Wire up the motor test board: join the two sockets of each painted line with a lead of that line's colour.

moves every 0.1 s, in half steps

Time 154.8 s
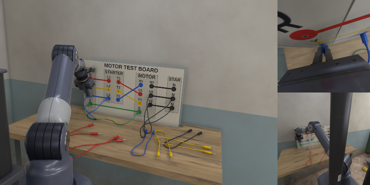C514 R428599591517587546594499467012e427526483

R503496497
R500490492
R497480486
R497468477500502500500
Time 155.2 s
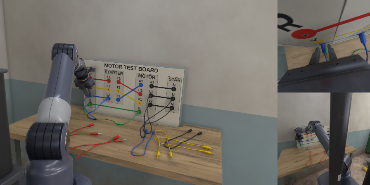C514 R428597590517587547594500467028e427524481

R502460467500506500500
R516464459500514500500
R533476454500524500500
R547488451500532500500
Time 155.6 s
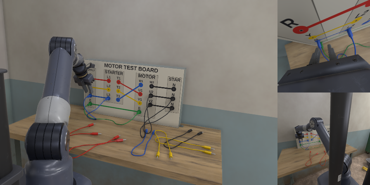C514 R431590583521587545590500457028e427517475

R556494448500536500500
R560496447500538500500
R560496447500540500500
R558498448500540500500
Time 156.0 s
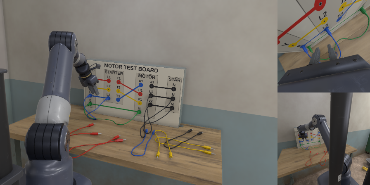C514 R443589571533587537575500434028e430512469

R557496447500538500500
R557496444499538499500
R557496444499538499500
R557496444500538500500
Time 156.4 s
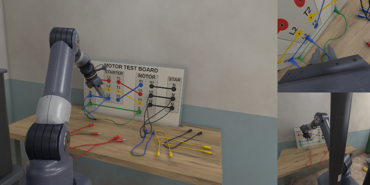C514 R455589560543587526553499415028e433509465

R556494445500538500500
R556496445500540500500
R554498444499538501500
R554496444499538501500
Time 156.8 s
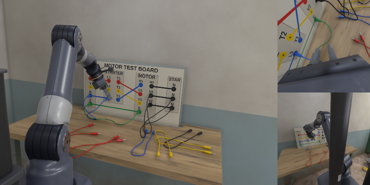C514 R467588548548587513526500403028e436507461

R554496444500538500500
R554498444499538499500
R554496444499538499500
R553498445500538500500
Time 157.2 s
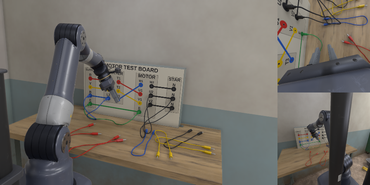C514 R479588536550587498497499400028e440506459

R554498444500540500500
R553500445500538500500
R551500447500538500500
R551502444500538500500
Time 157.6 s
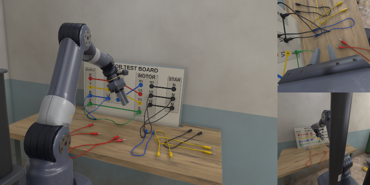C514 R490588524547587484468499405028e445505457

R551502447500538500500
R551502447499538499500
R553504448499538499500
R551506450500538500500
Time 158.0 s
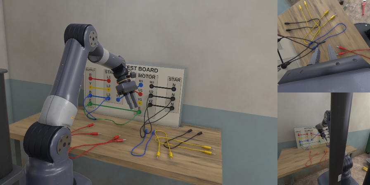C514 R502589513541586470442499418028e450506457

R549506450500538500500
R550508451500538500500
R550508451500538500500
R551510452500538500500
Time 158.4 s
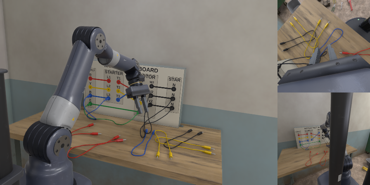C514 R513591502530587460421499439028e458508456

R550512454500536500500
R549514455499536499500
R550516457499538499500
R551518455500538500500
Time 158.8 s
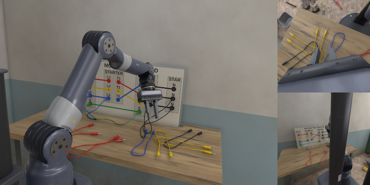C514 R523594493518586453407499464028e467511457

R553520457500538500500
R550520459500538500500
R550522462500538500500
R548524464499536499500
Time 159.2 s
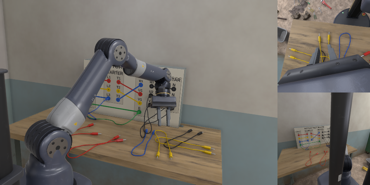C514 R535599484503586450400499492028e478517457

R546524466499532499500
R534518475501524499500
R521510482501516499500
R509504492
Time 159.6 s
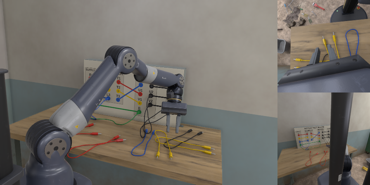C514 R543603478494586450401500512028e486523456

R501500499500502500500
hold
hold
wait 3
R497500500
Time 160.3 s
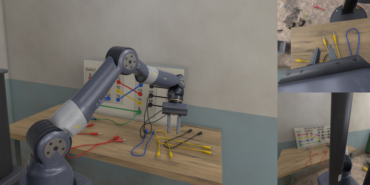C514 R543603478493586450401500513028e486523456

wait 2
R499498499
hold
R499504496
R497514489500498500500
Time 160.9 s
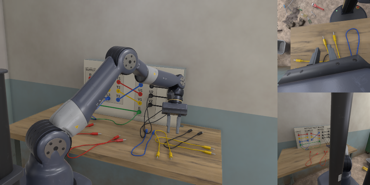C514 R543604478493586450401500513028e486523456

R495530477500496500500
R493548465500494500500
R493558462500492500500
R493560467500492500500
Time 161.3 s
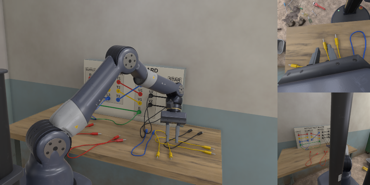C514 R541613472495586450400499508028e486522454

R495554477
R497544489
R499532496
R499522499
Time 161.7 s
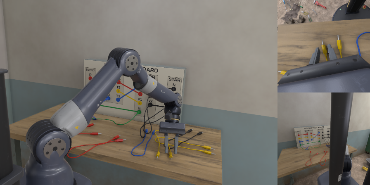C514 R541623469496586449400499506028e488524455

R500510500
hold
R499500499
hold
hold
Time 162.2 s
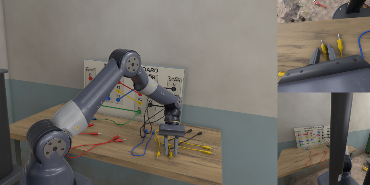C514 R541625469496586449400499506028e489525455

R499498499500498500472
hold
hold
hold
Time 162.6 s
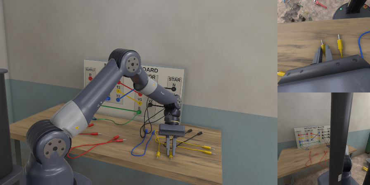C514 R541625469496586449400499505012e489525455

hold
hold
R500494500
R500484500
R494472500501498499500
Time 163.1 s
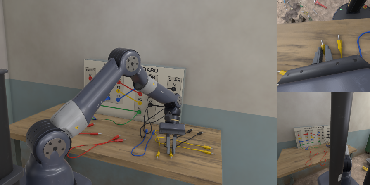C514 R541623469497586449400499505012e488525455

R486462500500494500500
R476454501500486500500
R465450504500480500500
R452452505500474500500
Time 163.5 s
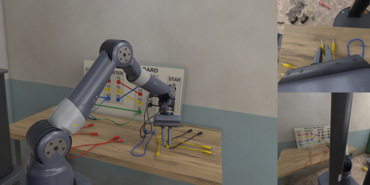C514 R535613470503586450400500493012e481517453

R442458507500468500500
R435464508500464500500
R435468508500464500500
R435472511500464500500
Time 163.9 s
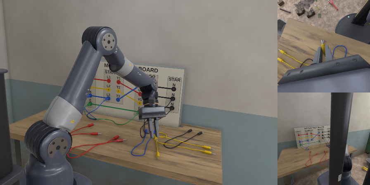C514 R521606472517586452406500467012e467507449

R432472511499462501500
R432474511499462501500
R433474509501462501500
R432476511501462501500
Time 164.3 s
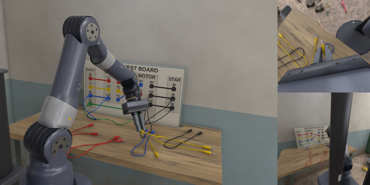C514 R506600474530586459419500441012e453500442

R433478512500462500500
R433480512500462500500
R432480511500462503500
R431482512500462503500
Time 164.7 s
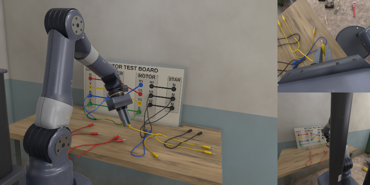C514 R492596477540586469440499420012e443496433

R431486512500462500500
R433488515500464500500
R440486519501464501500
R447484529501462501500
